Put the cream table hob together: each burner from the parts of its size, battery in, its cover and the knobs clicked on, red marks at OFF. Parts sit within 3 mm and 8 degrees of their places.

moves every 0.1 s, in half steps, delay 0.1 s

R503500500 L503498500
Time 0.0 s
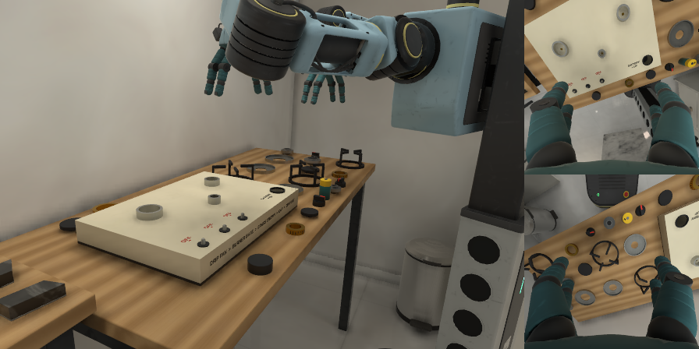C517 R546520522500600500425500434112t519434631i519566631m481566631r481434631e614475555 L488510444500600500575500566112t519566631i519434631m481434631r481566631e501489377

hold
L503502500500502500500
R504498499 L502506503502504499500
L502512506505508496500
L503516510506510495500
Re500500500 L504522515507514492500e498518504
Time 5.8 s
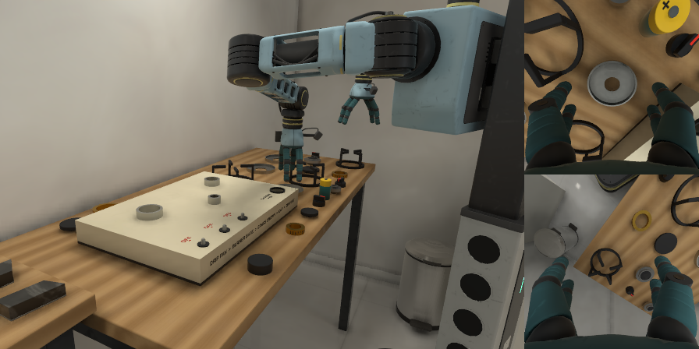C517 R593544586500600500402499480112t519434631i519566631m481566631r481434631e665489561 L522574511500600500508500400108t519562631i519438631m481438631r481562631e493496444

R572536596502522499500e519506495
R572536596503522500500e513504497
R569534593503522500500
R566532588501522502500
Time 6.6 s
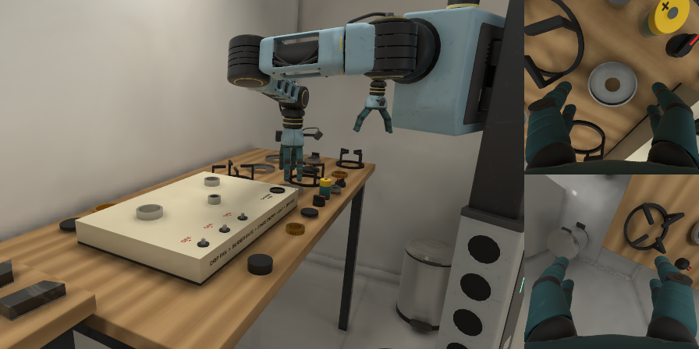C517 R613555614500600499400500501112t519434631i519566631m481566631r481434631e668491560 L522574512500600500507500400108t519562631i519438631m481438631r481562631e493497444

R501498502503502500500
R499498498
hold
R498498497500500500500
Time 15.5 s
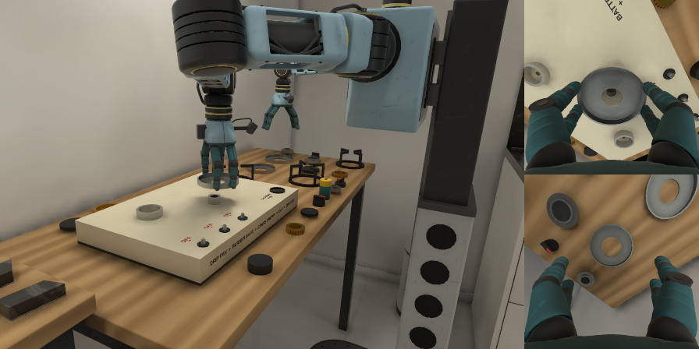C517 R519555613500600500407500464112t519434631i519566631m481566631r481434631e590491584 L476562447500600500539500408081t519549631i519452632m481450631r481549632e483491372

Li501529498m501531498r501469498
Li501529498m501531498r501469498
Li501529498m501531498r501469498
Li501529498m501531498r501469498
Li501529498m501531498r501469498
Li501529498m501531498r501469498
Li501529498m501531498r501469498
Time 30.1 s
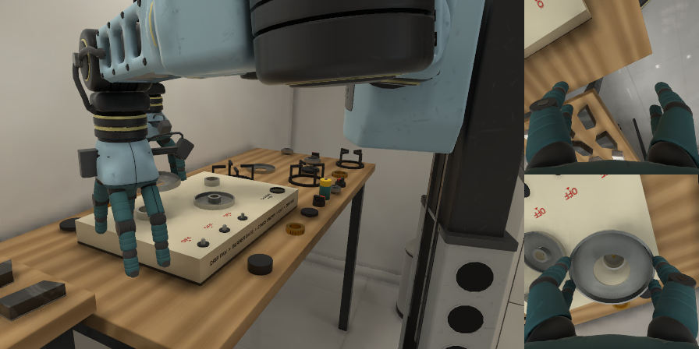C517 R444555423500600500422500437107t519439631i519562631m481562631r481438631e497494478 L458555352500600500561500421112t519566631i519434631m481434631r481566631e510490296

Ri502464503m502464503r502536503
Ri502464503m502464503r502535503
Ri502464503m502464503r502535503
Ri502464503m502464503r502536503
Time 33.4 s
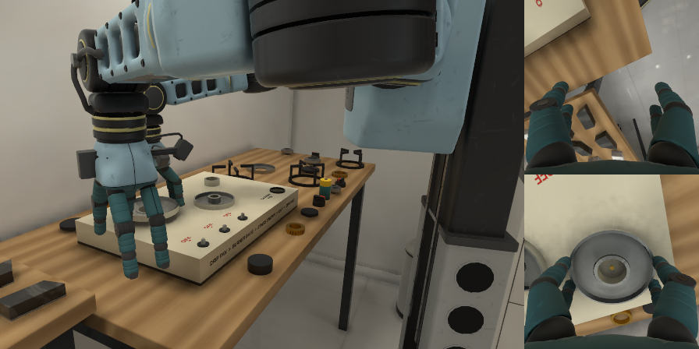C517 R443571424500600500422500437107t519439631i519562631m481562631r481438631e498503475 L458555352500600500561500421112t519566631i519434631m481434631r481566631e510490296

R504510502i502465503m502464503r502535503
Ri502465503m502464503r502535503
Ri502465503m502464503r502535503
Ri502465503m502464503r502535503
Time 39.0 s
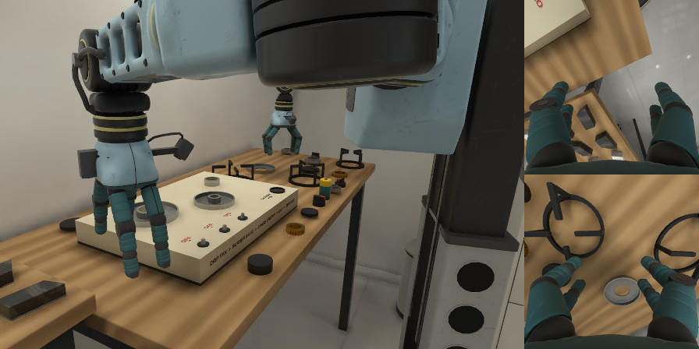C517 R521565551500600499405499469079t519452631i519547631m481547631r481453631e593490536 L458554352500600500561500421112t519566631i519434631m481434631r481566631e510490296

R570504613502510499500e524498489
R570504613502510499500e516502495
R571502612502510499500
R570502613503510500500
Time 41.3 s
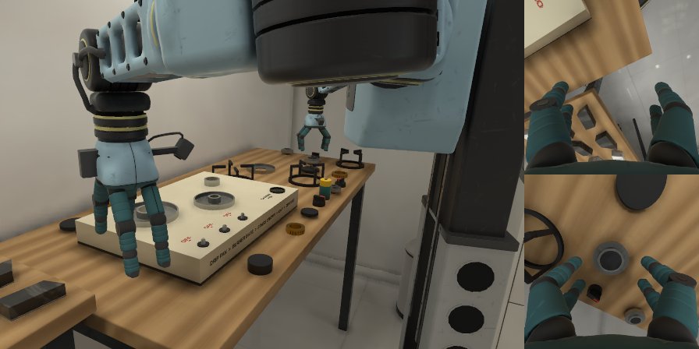C517 R552573603500600499401500484079t519452631i519547631m481547631r481453631e585492539 L458554352500600500561500421112t519566631i519434631m481434631r481566631e510490296

hold
hold
hold
R506510498t500504500i500495500m500496500r500505500
R506524498503502500500
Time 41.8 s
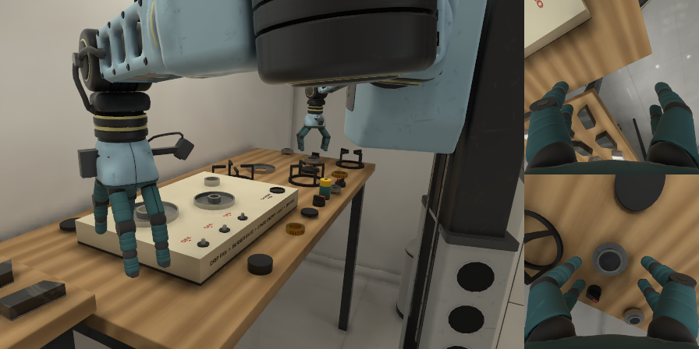C517 R552573602500600499401500484077t519453631i519546631m481547631r481453631e585492539 L458554352500600500561500421112t519566631i519434631m481434631r481566631e510490296

R508544497t500504500m500496500
R506554498t500505500i500492500m500493500r500508500
R503552498t499500500i500498500m500499500r500501500
R503540500t500500499i500501500
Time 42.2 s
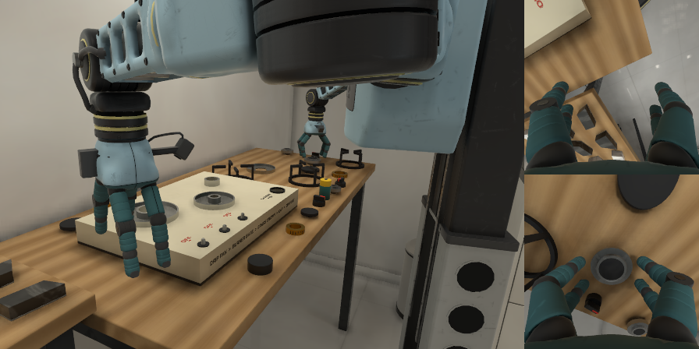C517 R553582602500600500401500485065t519458631i519540631m481541631r481460631e581493540 L458554352500600500561500421112t519566631i519434631m481434631r481566631e510490296

R502522499t500499500m500501500
hold
hold
hold
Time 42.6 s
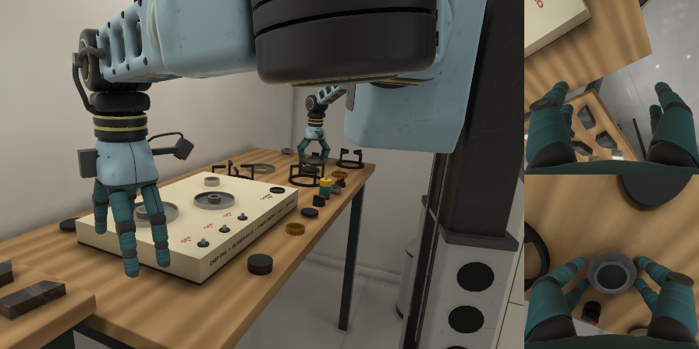C517 R553585602500600500401500485069t519457631i519542631m481542631r481458631e580494540 L458554352500600500561500421112t519566631i519434631m481434631r481566631e510490296

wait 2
Rt500512500i500488500m500489500r500512500
hold
Rt500511500i500489500m500489500r500511500
Rt500503499m500493499r500507499
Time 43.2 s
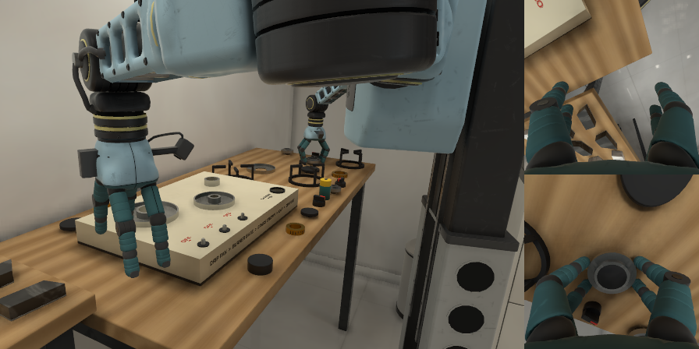C517 R553585602500600500401500485054t519465632i519536631m481537632r481465631e580494540 L458554352500600500561500421112t519566631i519434631m481434631r481566631e510490296

Rt500510497i500481496m500481496r500518496
Rt500518496i500470492m500470492r500529492
Rt500518496m500470492r500529492
Rr500529492
hold
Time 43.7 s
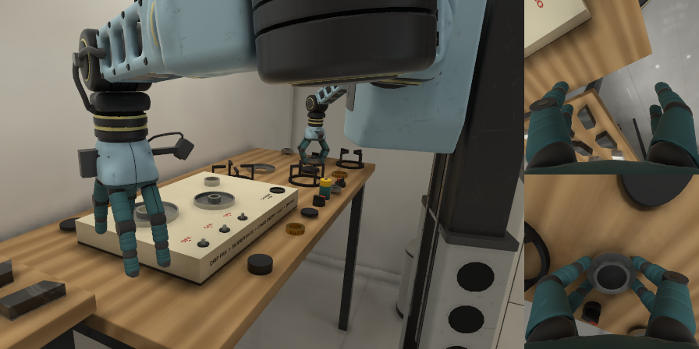C517 R553585602500600500401500485051t519467631i519534631m481535631r481466631e580494540 L458554352500600500561500421112t519566631i519434631m481434631r481566631e510490296

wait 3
R499486496
R497466490
R483450468
R465440439500500500500e565490480
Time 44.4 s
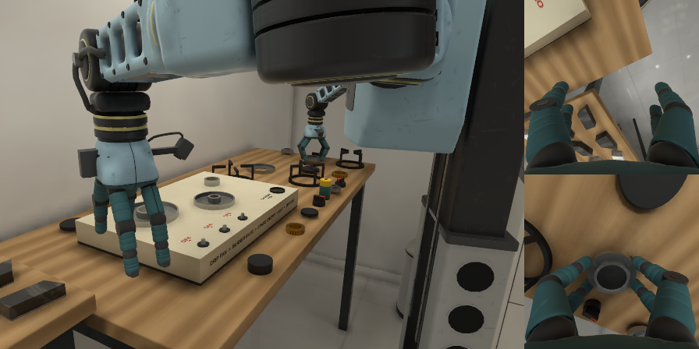C517 R552581600500600500401500485051t519467631i519534631m481535631r481466631e584492539 L458554352500600500561500421112t519566631i519434631m481434631r481566631e510490296

R446438410
R431438389
R424442376
R420446370
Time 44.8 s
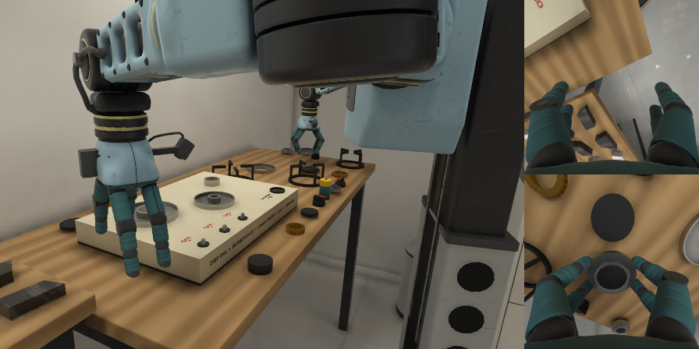C517 R541571583500600501401500485051t519467631i519534631m481535631r481466631e595490535 L458554352500600500561500421112t519566631i519434631m481434631r481566631e510490296

R420456367
R419466363e500502503
R418478361
R418486361
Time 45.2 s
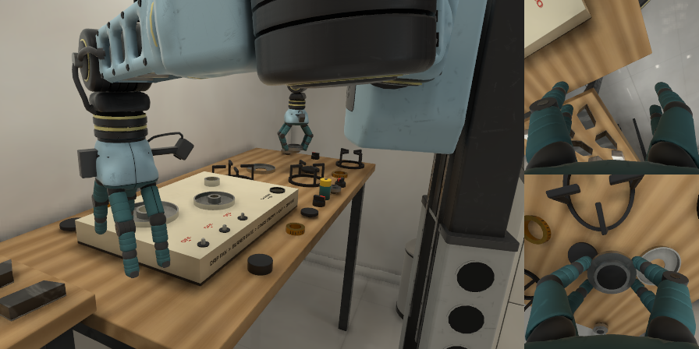C517 R527564561500600502401501485051t519467631i519534631m481535631r481466631e596489535 L458554352500600500561500421112t519566631i519434631m481434631r481566631e510490296

R418492361
R417492360
R417494360
R417494360
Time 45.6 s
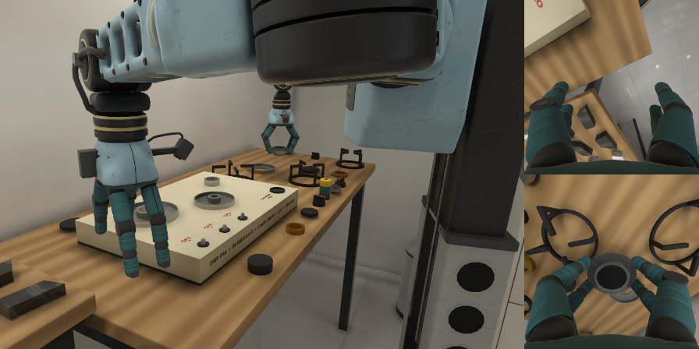C517 R512563537500600501401501485051t519467631i519534631m481535631r481466631e586490539 L458555352500600500561500421112t519566631i519434631m481434631r481566631e510490296

R417494360
R417494360
R418494358
R417494360e358508496
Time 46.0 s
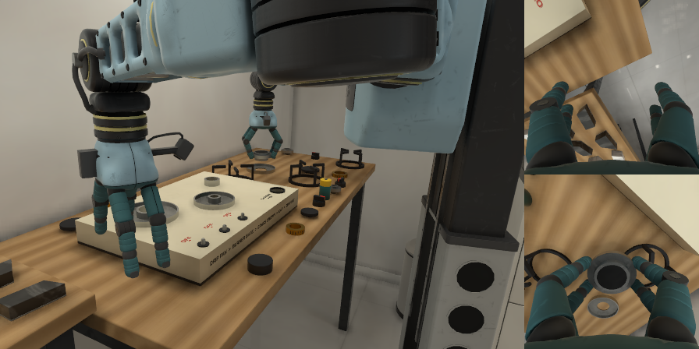C517 R497562514500600501401501485051t519467631i519534631m481535631r481466631e566492542 L458555352500600500561500421112t519566631i519434631m481434631r481566631e510490296

R418494358
R418492361
R418492361
R418494361i501471492m501471492r501529492
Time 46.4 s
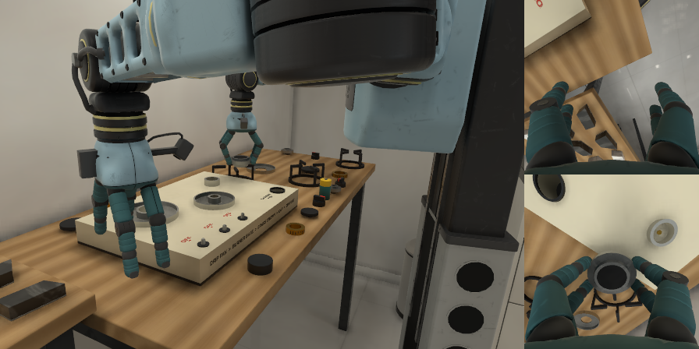C517 R482561491501600501401501485051t519467631i519534631m481535631r481466631e541494537 L458555352500600500561500421112t519566631i519434631m481434631r481566631e510490296

R419494360
R418494358e369504409
R418494358
R418492361i501471492m501471492r501529492
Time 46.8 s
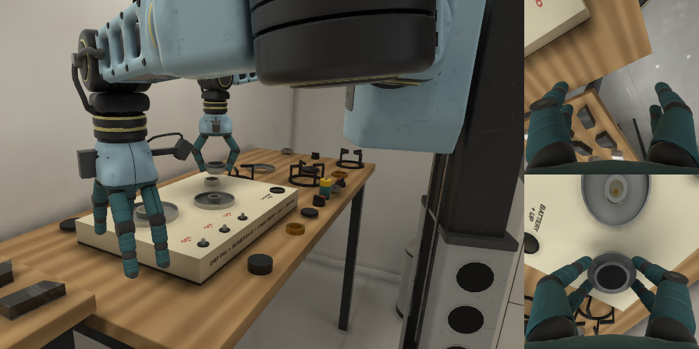C517 R467560467501600501401501485051t519467631i519534631m481535631r481466631e518495523 L458555352500600500561500421112t519566631i519434631m481434631r481566631e510491296

R418492361i501471492m501471492r501529492
R418492361t499516497i501471492m501471492r501529492
R421494362i501471492m501471492r501529492e427504354
R423496365i501471492m501471492r501529492e442500347
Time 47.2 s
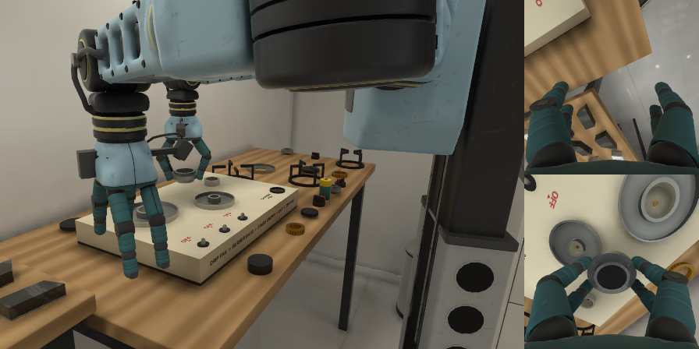C517 R453559443501600501401501485051t519467631i519534631m481535631r481466631e502496500 L458555352500600500561500421112t519566631i519434631m481434631r481566631e510491296

R434502382i501472492m501471492r501529492
R451512411i501472492m501471492r501529492
R470516445i501471492m501471492r501529492
R488512474i502472492m502471492r502529492
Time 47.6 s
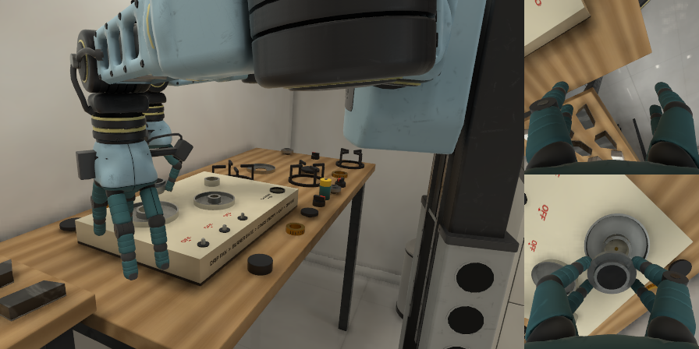C517 R443561426501600501401501485051t519467631i519534631m481535631r481466631e497497479 L458555352500600500561500421112t519566631i519434631m481434631r481566631e510490296

Ri502472492m502471492r502529492
Ri502472492m502471492r502529492
Ri502472492m502471492r502529492
Ri502472492m502471492r502529492
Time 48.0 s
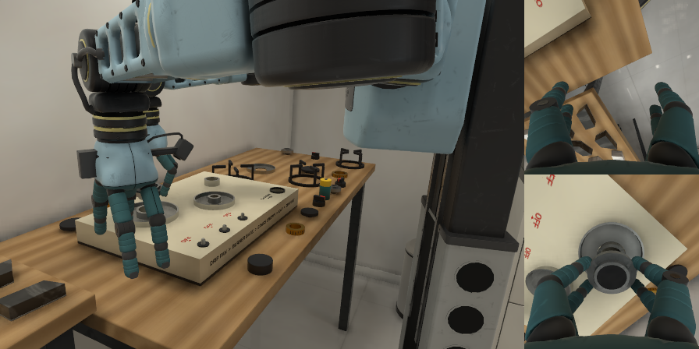C517 R442561425500600501401500485051t519467631i519534631m481535631r481466631e497498478 L458555352500600500561500421112t519566631i519434631m481434631r481566631e510490296

Ri502472492m502471492r502529492
Ri502472492m502471492r502529492
Ri502472492m502471492r502529492
Ri502472492m502471492r502529492
Ri502472492m502471492r502529492
Ri502472492m502471492r502529492
R502498503i502472492m502471492r502529492
R504498505i502472492m502471492r502529492
Ri502472492m502471492r502529492
Ri502472492m502471492r502529492
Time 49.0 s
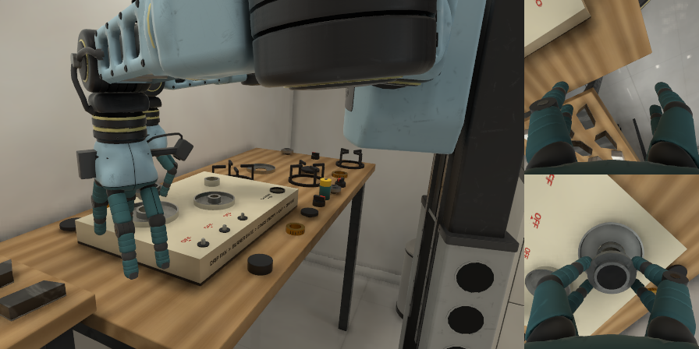C517 R442561425500600501401500485051t519467631i519534631m481535631r481466631e497498478 L458555352500600500561500421112t519566631i519434631m481434631r481566631e510490296

Ri502472492m502471492r502529492
Ri502472492m502471492r502529492
Ri502472492m502471492r502529492
R503500500i502472492m502471492r502529492
R504510495i502472492m502471492r502529492
R506524488i502472492m502471492r502529492
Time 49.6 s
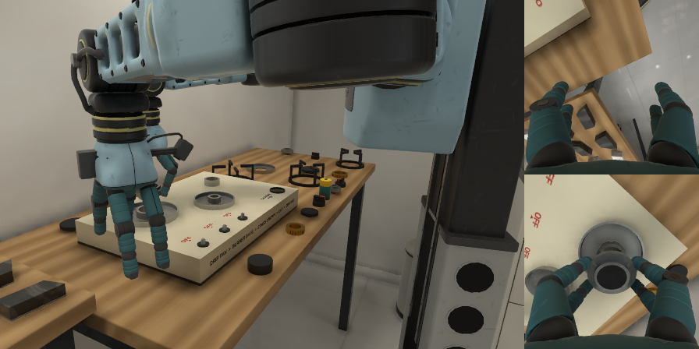C517 R442562425500600500401500485051t519467631i519534631m481535631r481466631e497498478 L458555352500600500561500421112t519566631i519434631m481434631r481566631e510490296

R506532488i502472492m502471492r502529492
R505532494i502471492m502471492r502529492
R503528498i502471492m502471492r502529492
R503524500i502472492m502471492r502529492
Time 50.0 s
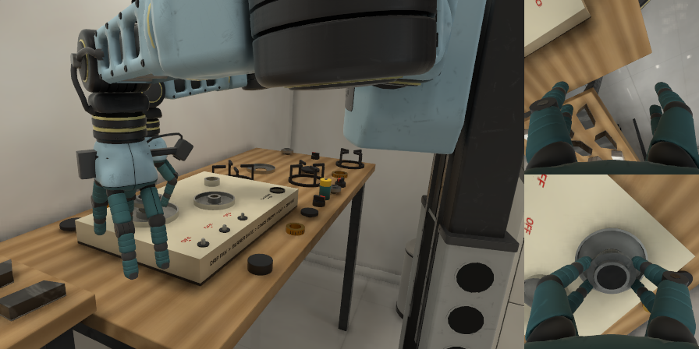C517 R442568423500600501401500485051t519467631i519534631m481535631r481466631e497501475 L458555352500600500561500421112t519566631i519434631m481434631r481566631e510490296

R504518502i502472492m502471492r502529492
Ri502472492m502471492r502529492
Ri502472492m502471492r502529492
Ri502472492m502471492r502529492
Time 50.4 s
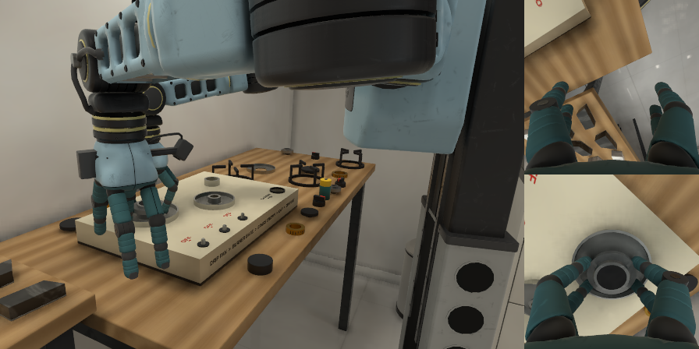C517 R443570423500600501401500485051t519467631i519534631m481535631r481466631e498502475 L458555352500600500561500421112t519566631i519434631m481434631r481566631e510490296

Ri502472492m502471492r502529492
Ri502472492m502471492r502529492
Rt499509499i501484497m501483497r501517497
Rt500501500i500498500m500498500r500502500
R501498502t500498500i500502500m500502500r500498500
Rt500497500i500504500m500504500r500496500
Rt500491500i500509500m500509500r500492500
Rt500488500i500512500m500511500r500488500
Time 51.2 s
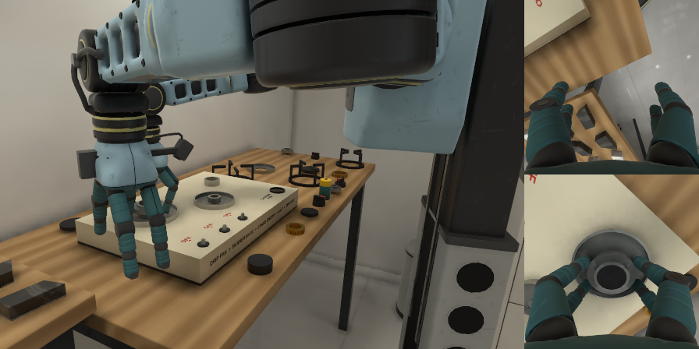C517 R442570423500600501401500485058t519463631i519537631m481538631r481462631e498502475 L458555352500600500561500421112t519566631i519434631m481434631r481566631e510490296

Rt500491500i500508500m500507500r500492500
Rt499497500r500496500
hold
Rr500501500
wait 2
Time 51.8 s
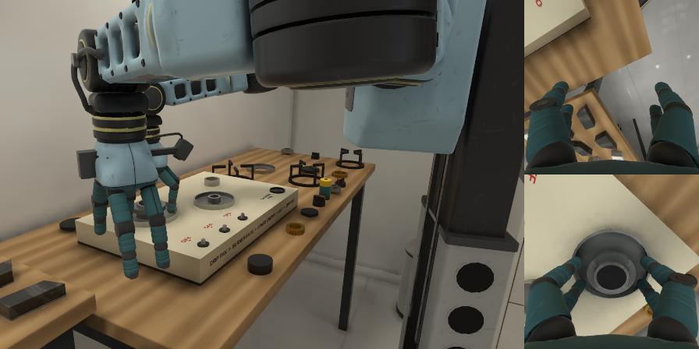C517 R442570423500600501401500485077t518454631i519546631m481546631r481454631e498502475 L458555352500600500561500421112t519566631i519434631m481434631r481566631e510490296

R504488502 L503498510
R504470502 L500498530
R503452513 L498498557
R502444532 L495498588
R503450559e503474553 L493498612
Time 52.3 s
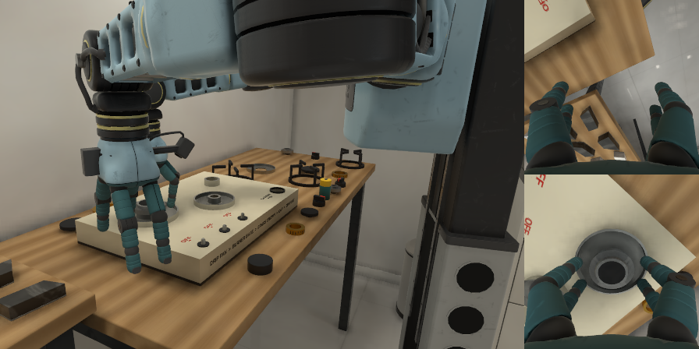C517 R442565424500600501401500484077t518454631i519546631m481546631r481454631e497499478 L458555358500600500561500421112t519566631i519434631m481434631r481566631e504490300

R503464592e508474575 L492498627
R503480619 L493498635
R503488634 L493498635e413500593
R504488639 L493498635e420498600
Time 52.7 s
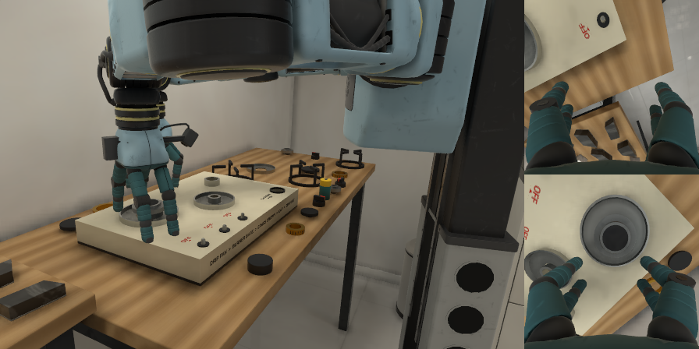C517 R442559440500600500401500484077t518454631i519546631m481546631r481454631e500496494 L456555379500600499561499421112t519566631i519434631m481434631r481566631e488490314

R502488640 L492498633e430498605
R502490640500500500500 L492498633e439502613
R502490640 L492498633e448502616
R502490640 L492498633e459504620
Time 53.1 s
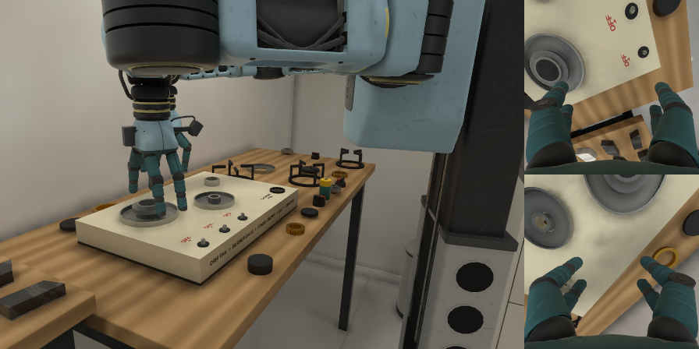C517 R442557464500600500401500484077t518454631i519546631m481546631r481454631e507494509 L454555402500600499561499421112t519566631i519434631m481434631r481566631e477490333

R503490637 L492498630e469502620
R503490637 L493498615
R502490633 L496498589
R502492620 L497498558
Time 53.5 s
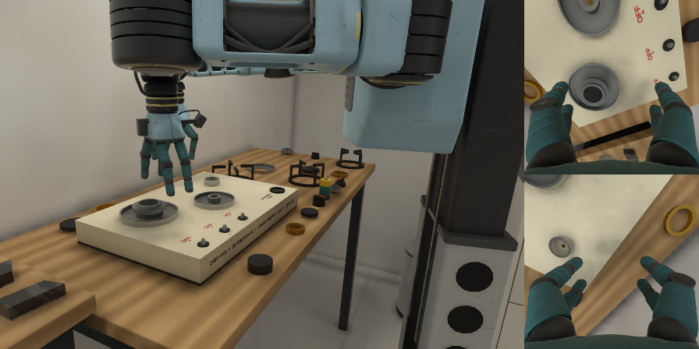C517 R442556489500600499401500484077t518454631i519546631m481546631r481454631e514494519 L452554424500600499561499421112t519566631i519434631m481434631r481566632e472490352

R502492594 L499498528
R503494563
hold
R503498510
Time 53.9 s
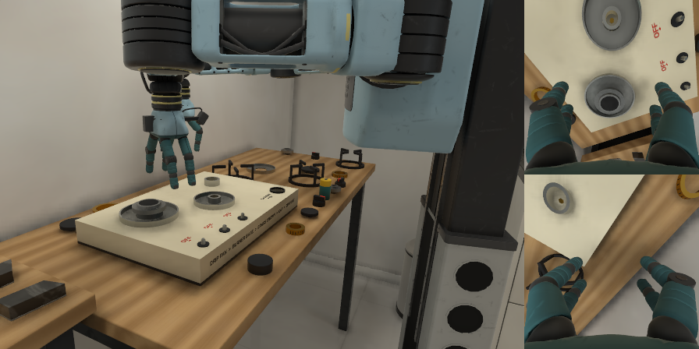C517 R442555505500600499401500484077t518454631i519546631m481546631r481454631e517494522 L452554430500600500561500421112t519566631i519434631m481434631r481566632e472491356

hold
R502498499
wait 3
R502498496
R502498493 L500498497
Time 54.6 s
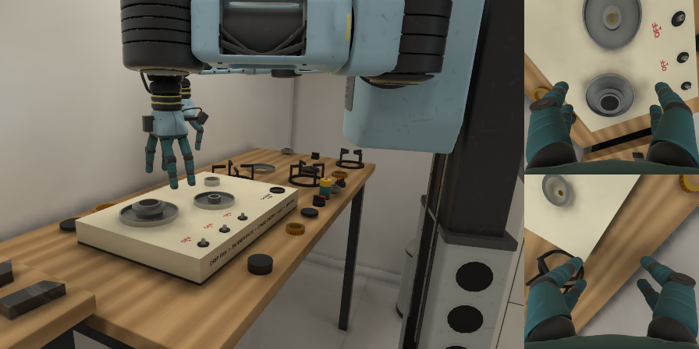C517 R442555505500600500401500485077t518454631i519546631m481546631r481454631e517494522 L452554430500600500561500421112t519566631i519434631m481434631r481566632e472491356

hold
hold
hold
hold
B501496497
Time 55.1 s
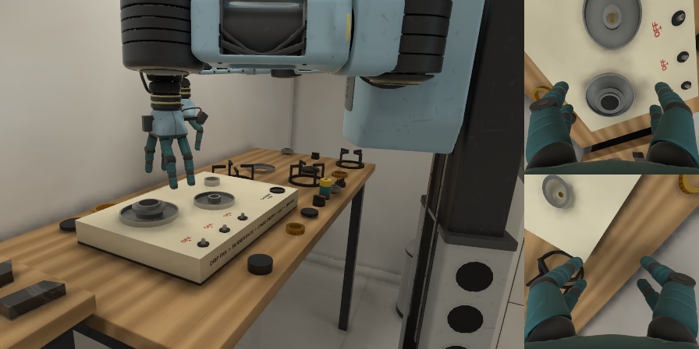C517 R442555505500600500401500485077t518454631i519546631m481546631r481454631e517494522 L452554429500600500561500421112t519566631i519434631m481434631r481566631e472490356

B502488490
B504478482
B505470475
B507462468
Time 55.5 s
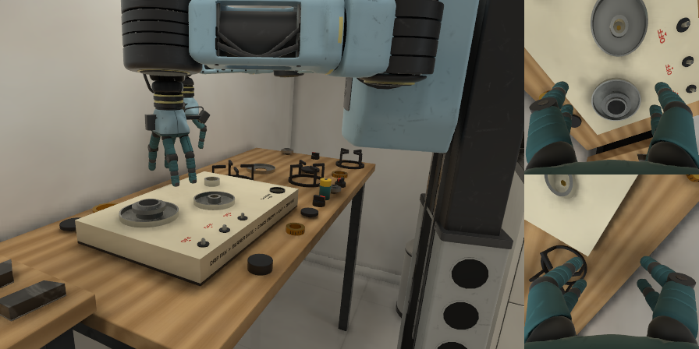C517 R446554515500600501401500488077t518454631i519546631m481546631r481454631e523494533 L453554440500600501558501418112t519566631i519434631m481434631r481566631e470491369

B508454462
B508448458
B508444454
B509440450
